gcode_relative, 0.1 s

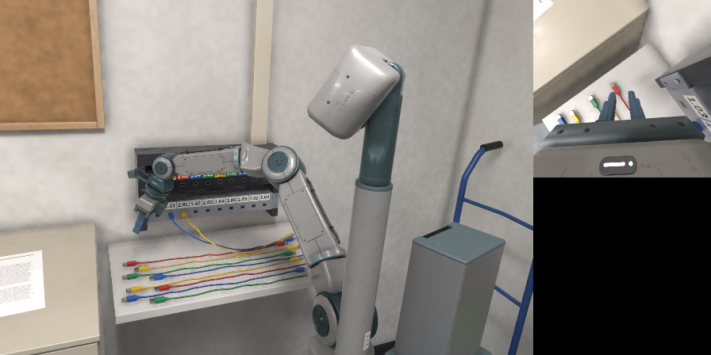R 718 187 123, 31 29 -90, 68 -73 0, 22. Base. Camera -416 627 660, 74 -61 -30, -62 -78 5

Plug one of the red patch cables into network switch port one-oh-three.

G91 G1 X0.5 Y2.2 Z-14.0 A0.0 B0.0 C6.0 S21.8
